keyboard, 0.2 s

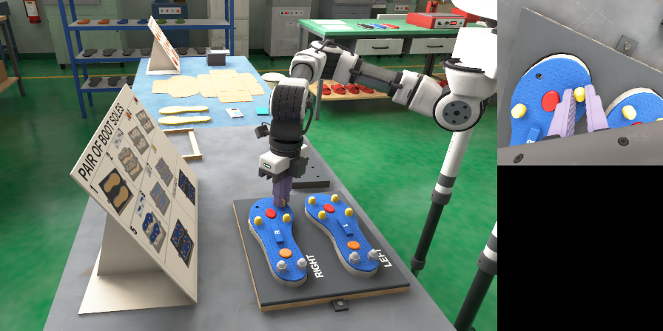R 80 457 685, 0 100 1, 68 0 74, 14. Base. Camera 510, 1 48 88, 100 -2 0

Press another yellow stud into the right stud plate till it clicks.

> f2 w1 z11
